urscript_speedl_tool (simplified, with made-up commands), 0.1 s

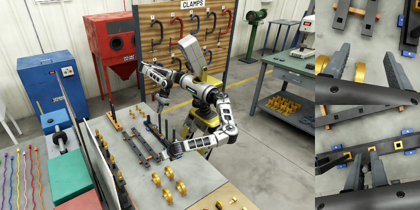R -23 781 1147, -29 94 -18, -51 0 86, 12. L 6 874 828, -32 79 53, 86 0 51, 55. Base. Camera 1019, -2 53 85, 100 4 0

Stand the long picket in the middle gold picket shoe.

right: speedl(in_tool([-0.020, 0.001, 0.055, 0.00, 0.00, 0.00]), a=5)
right: rq_move(255)
left: speedl(in_tool([0.000, 0.000, 0.000, 0.00, 0.00, 0.00]), a=5)
left: rq_move(127)
set_base([0.000, 0.000, 0.00])
